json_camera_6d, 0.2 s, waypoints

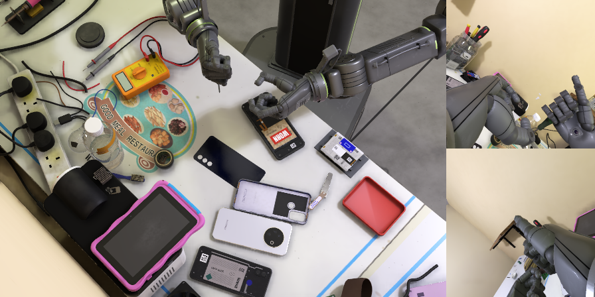R 38 -148 1210, 89 37 -28, -46 79 -41, 0, tips 57 79 67, 19 37 50, 4 36 44, -10 35 42, -24 36 50. L 54 -112 1265, -96 -26 14, 29 -89 36, 18, tips 14 -18 90, 14 -61 92, 5 -37 62, -8 -34 56, -18 -33 50. Base. Camera 1380, -3 -39 -92
{"right": {"position": [0.038, -0.148, 1.210], "rotation": [-0.068, -0.495, -0.866, -0.460, 0.786, -0.413], "gripper": 0.000, "thumb": [0.057, 0.079, 0.067], "index": [0.019, 0.037, 0.050], "middle": [0.004, 0.036, 0.044], "ring": [-0.010, 0.035, 0.042], "little": [-0.024, 0.036, 0.050]}, "left": {"position": [0.054, -0.112, 1.265], "rotation": [-0.028, -0.383, -0.923, 0.293, -0.886, 0.359], "gripper": 0.018, "thumb": [0.014, -0.018, 0.090], "index": [0.014, -0.061, 0.092], "middle": [0.005, -0.037, 0.062], "ring": [-0.008, -0.034, 0.056], "little": [-0.018, -0.033, 0.050]}, "base": [0.000, 0.000, 0.000]}

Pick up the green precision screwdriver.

{"right": {"position": [0.037, -0.148, 1.210], "rotation": [-0.065, -0.494, -0.867, -0.461, 0.786, -0.413], "gripper": 0.000, "thumb": [0.054, 0.081, 0.067], "index": [0.019, 0.039, 0.048], "middle": [0.004, 0.038, 0.044], "ring": [-0.010, 0.036, 0.040], "little": [-0.024, 0.037, 0.050]}, "left": {"position": [0.052, -0.112, 1.265], "rotation": [-0.030, -0.384, -0.923, 0.293, -0.886, 0.359], "gripper": 0.019, "thumb": [0.014, -0.017, 0.090], "index": [0.014, -0.061, 0.092], "middle": [0.005, -0.037, 0.061], "ring": [-0.008, -0.034, 0.056], "little": [-0.018, -0.033, 0.049]}, "base": [-0.025, 0.046, 0.057]}
